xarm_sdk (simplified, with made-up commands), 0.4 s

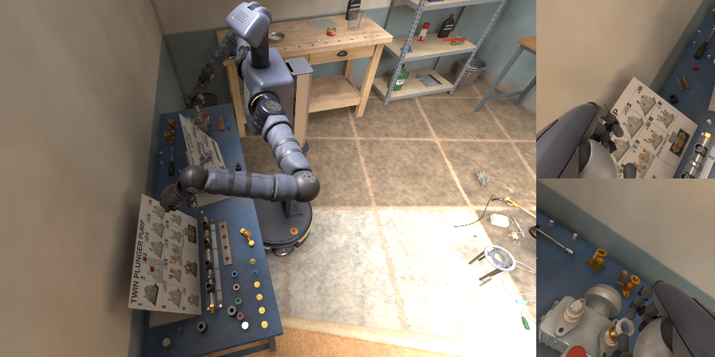R 390 -427 931, 2 12 -99, 100 1 2, 10, tips 18 30 106, 18 64 108, 6 45 62, -10 43 56, -22 42 51. L 419 460 1153, 0 0 -100, -88 48 0, 23, tips 17 -21 106, 16 -73 108, 6 -44 74, -10 -40 66, -21 -39 60. Base. Camera 220 984 1860, -11 -62 -77, -98 22 -4
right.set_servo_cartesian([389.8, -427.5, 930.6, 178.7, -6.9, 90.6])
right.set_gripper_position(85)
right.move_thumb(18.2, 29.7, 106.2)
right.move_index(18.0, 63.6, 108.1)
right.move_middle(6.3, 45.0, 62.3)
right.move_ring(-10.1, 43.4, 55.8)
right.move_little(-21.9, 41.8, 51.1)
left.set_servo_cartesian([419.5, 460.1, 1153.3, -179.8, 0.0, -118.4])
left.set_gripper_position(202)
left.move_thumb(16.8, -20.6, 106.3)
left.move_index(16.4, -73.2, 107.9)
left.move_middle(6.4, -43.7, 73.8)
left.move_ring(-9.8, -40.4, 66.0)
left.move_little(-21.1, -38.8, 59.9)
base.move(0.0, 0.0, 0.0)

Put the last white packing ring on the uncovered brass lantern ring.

right.set_servo_cartesian([389.5, -428.4, 920.3, 178.7, -6.9, 90.5])
right.set_gripper_position(0)
right.move_thumb(18.1, 33.3, 103.7)
right.move_index(18.8, 58.2, 106.0)
right.move_middle(6.4, 45.0, 62.3)
right.move_ring(-10.3, 43.7, 55.5)
right.move_little(-21.3, 41.1, 51.3)
left.set_servo_cartesian([419.6, 460.1, 1153.2, -179.8, 0.0, -118.4])
left.set_gripper_position(203)
left.move_thumb(16.9, -20.7, 106.3)
left.move_index(16.3, -72.7, 107.6)
left.move_ring(-9.8, -40.4, 65.7)
left.move_little(-20.9, -38.7, 59.9)
base.move(0.1, 0.0, 0.0)
